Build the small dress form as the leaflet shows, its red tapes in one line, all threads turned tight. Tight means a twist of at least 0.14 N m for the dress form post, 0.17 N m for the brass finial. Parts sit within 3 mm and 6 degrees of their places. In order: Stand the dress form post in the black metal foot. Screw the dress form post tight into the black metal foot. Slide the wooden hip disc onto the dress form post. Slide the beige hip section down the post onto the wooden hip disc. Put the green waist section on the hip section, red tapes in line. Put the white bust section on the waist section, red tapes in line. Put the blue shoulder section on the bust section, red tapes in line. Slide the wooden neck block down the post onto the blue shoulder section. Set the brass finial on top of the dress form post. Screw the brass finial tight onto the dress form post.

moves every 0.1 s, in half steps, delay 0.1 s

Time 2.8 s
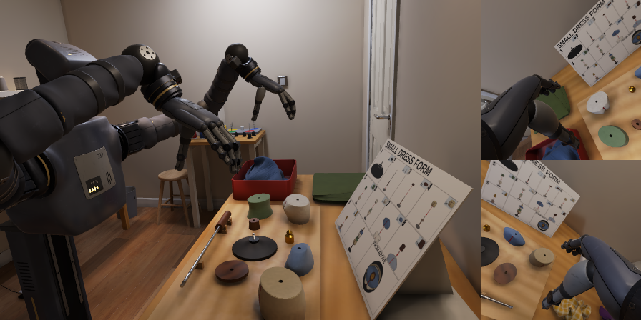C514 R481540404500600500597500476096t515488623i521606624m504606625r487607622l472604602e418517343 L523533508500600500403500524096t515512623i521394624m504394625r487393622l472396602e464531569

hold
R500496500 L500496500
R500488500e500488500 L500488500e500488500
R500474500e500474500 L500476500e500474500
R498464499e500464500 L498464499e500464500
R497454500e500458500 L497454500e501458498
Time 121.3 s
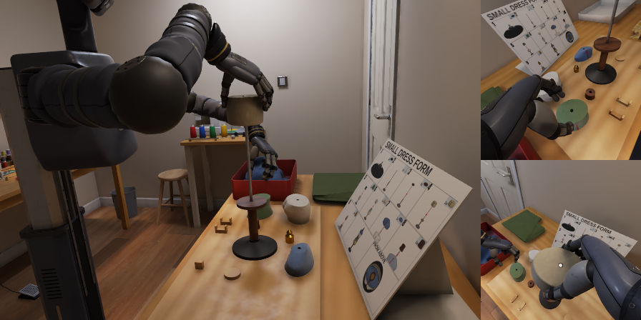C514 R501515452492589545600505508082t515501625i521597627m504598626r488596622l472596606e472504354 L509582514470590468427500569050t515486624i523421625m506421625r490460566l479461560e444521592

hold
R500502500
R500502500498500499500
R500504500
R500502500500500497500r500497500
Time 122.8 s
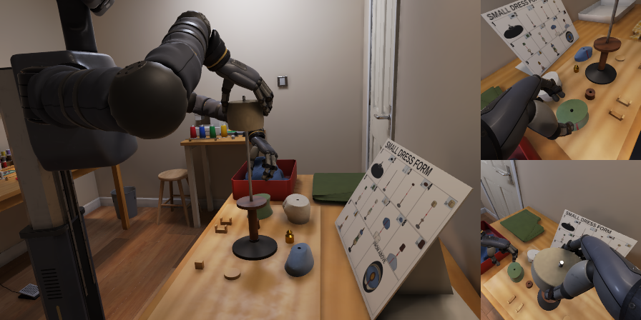C514 R501519452494590544600503508082t515501625i521597627m504598626r488596622l472596606e472505353 L509582514470590468427500569050t515486624i523421625m506421625r490460566l479461560e444521592

R500504500
hold
R500502500
hold
hold
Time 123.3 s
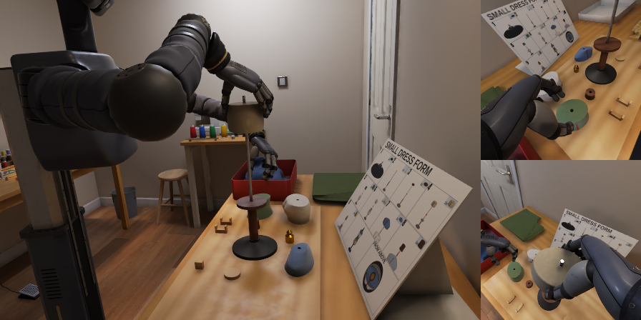C514 R501520452494590544600503508082t515501625i521597627m504598626r488596622l472596606e471506353 L509582514470590468427500569050t515486624i523421625m506421625r490460566l479461560e444521592

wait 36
Rt501518501i500496501m499492500
hold
hold
hold
hold
hold
hold
hold
hold
Rt499518501m501493500
R500500500498500499500
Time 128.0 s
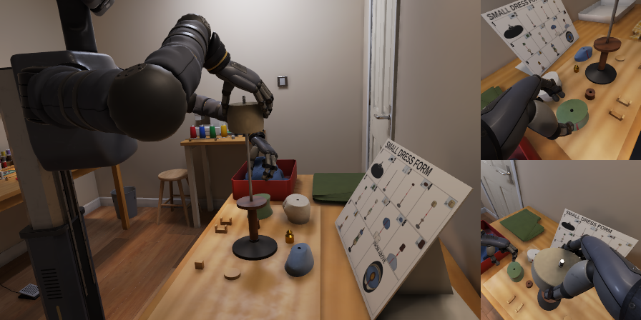C514 R501520452494590544600503508082t516501626i521598627m503598626r488595622l472596606e471506353 L509582514470590468427500569050t515486624i523421625m506421625r490460566l479461560e444521592

hold
R500498500
hold
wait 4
R500526500
R500556500
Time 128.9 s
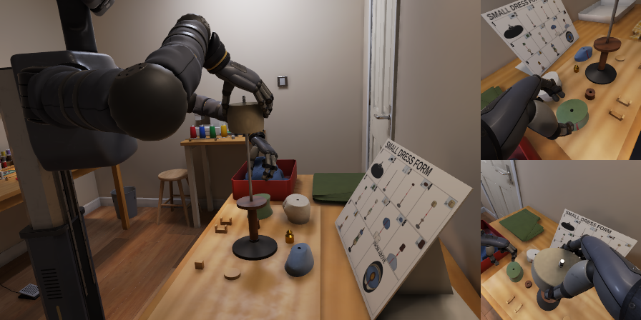C514 R501520452495590543600502508082t515501626i521598627m503598626r488595622l472596606e471506353 L509582514470590468427500569050t515486624i523421625m506421625r490460566l479461560e444521592

R501580498
R501592498
R500598500
R500600500
R500596500e477544490
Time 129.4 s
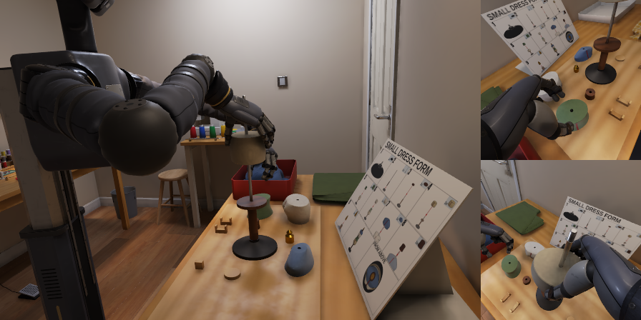C514 R501544452495590543600502508082t515501626i521598627m503598626r488595622l472596606e466520350 L509582514470590468427500569050t515486624i523421625m506421625r490460566l479461560e444521592

R500590500e479538494
R500578500e482534497
R500564500e486528499
R500546500e490520500
R500532500
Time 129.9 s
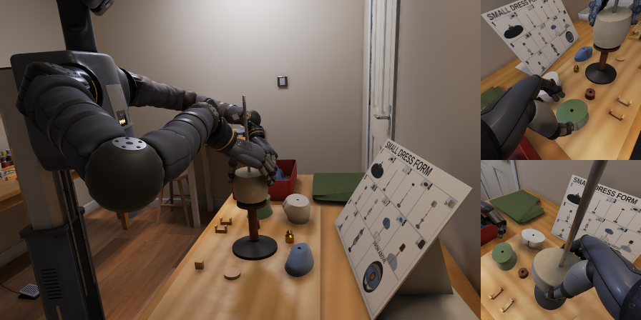C514 R501566452495590543600502508082t515501626i521598627m503597626r488595622l472596606e461529350 L509582514470590468427500569050t515486624i523421625m506421625r490460566l479461560e444521592

R499516502
hold
Rt497519500i499496500m501493500
hold
hold
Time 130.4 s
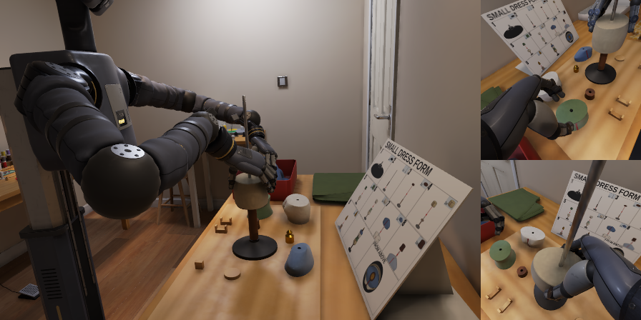C514 R501568452495590544600501508082t517501626i521597627m504597626r488595622l472596606e461529350 L509582514470590468427500569050t515486624i523421625m506421625r490460566l479461560e444521592

Lt500503500i500496501m500498500r500500501
Lt500511501i499490502m499491501r500502512l501501504
Lt500520500i499481501m499482501r498488541l501500525
Lt500522498i498481499m498478500r497461553l497476545
Lt500515498m498482499r497436539l492442538
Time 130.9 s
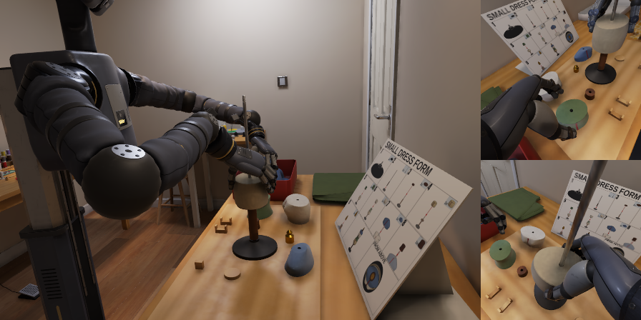C514 R501568452495590544600502508082t517501625i521597626m504598626r488596622l472596606e461530350 L509582514470590468427500569080t515501625i522404627m505407626r489457596l480463577e444521592

Li499493498r500453515l492438515
Rt496519500i500496501r500496501 Lr501476500l496463498
Lr500488498l500487495
R502500501500500500500 Ll501495497
hold
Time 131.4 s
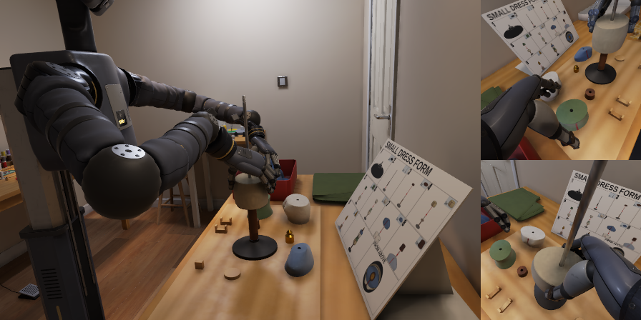C514 R501568452495590544600502508082t516501625i521597626m504598626r488596622l472596606e461529350 L509582514470590468427500569096t515512623i521394624m504394625r488395622l472398603e444521592

Rr501497500
hold
hold
R500500500
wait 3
Rt499514501i500497501m500494501r500497500 L499520484t500492501i500504501m500504500r500504500l500502502
Rt500505500i500499500m500498500r500499500 L500538470t500491501i500510501m500511500r500511500l500507504
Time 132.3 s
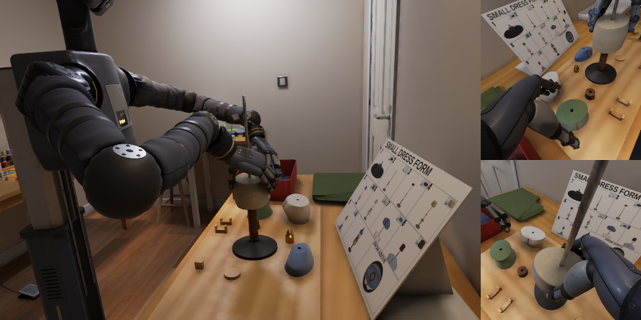C514 R501568452495590544600502508082t515501625i521597626m504598626r488596622l472596606e461529350 L509582514470590468427500569096t515511623i521395624m504394625r487394622l472396602e445522591

Rt500499500i500501500m500501500r500501500l500501500 L498542466t500492501i500507501l500507504
Rt500498500i500502500m500502500r500502500l500502499 L499536472i500505500m500505500r500503499
Rt500497500i500503499m500503500r500504500l500503498 L498522483t500496500i500501500m501500500r500501499
R501498496500498500500t500497500i500503499m500504500r500505500l500505498 Lt500491501i500504501m500501500
R503492472497490500500t500491499i500504499m500505500r500507500l500507496 L500500500t500501500i500501500r500501500
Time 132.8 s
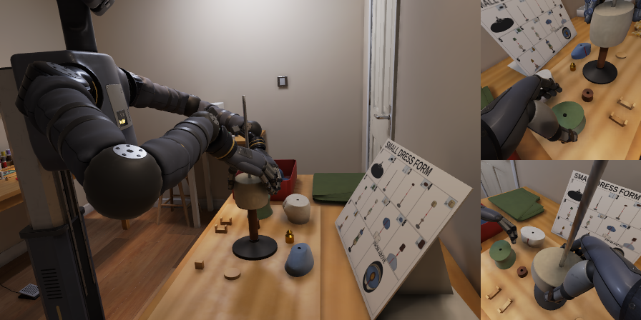C514 R501568452495590544600502508088t515498625i521601626m504600626r488599622l472597606e461529350 L508591507470590468427500569082t515501625i521404626m504404625r487403621l472403606e447526588

R506486445493480500500t500492498i500507498r500506500l499507496 Lt500503500
R513488420485468496500l500504498 Li500499499
R523496405482458494500i500503499m500501499l500501500
R535508404483452492500m500501499l500501500
R542520407483450490500
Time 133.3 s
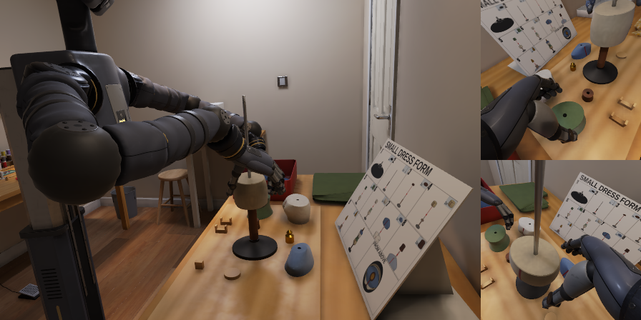C514 R504566435488594532595502531096t515488623i521606624m504605626r488607622l472604602e451518339 L508591507470590468427500569081t515501625i521405625m504405625r487404621l472403606e447526588

R547530410482450487500
R546534412482450487500
R545534409484450485500
R544534411486450485500
R540532420488454483500
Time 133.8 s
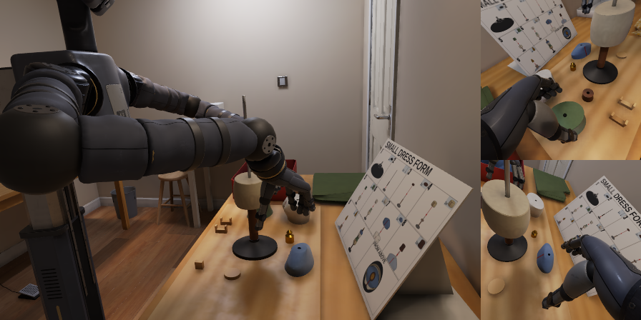C514 R516574409489599511571500570096t515488623i521606624m504606625r488607622l472604603e445515335 L509591507470590468427500569081t515501625i521405625m504405625r487404621l472403606e447526588

R535528429490460483500
R530524440492466487500
R523518452494474491500e512504507
R512510474496486495500
R503502492
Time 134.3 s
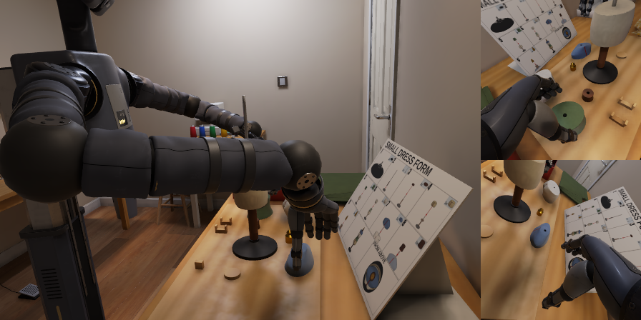C514 R526581389499600501542499591096t515488623i521606624m504606625r488607622l472604603e448517337 L509591507470590468427500569081t515501625i521405625m504405625r487404621l472403606e447526588

hold
hold
R500500500
hold
L498498499
hold
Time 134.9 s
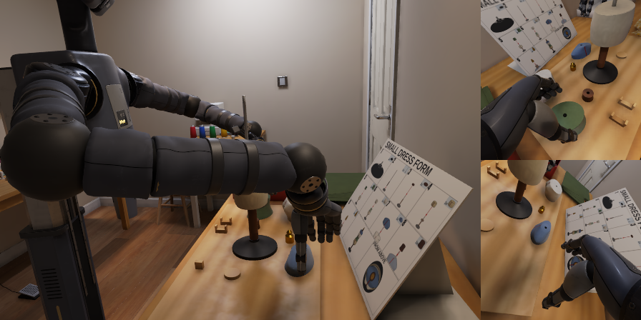C514 R527582389500600500541500591096t515488623i521606624m504606625r488607622l472604603e448517337 L508591507470590468427500569081t515501625i521405625m504405625r487404621l472403606e447526588

hold
hold
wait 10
L500520500
L500538500
L500546500500498500500
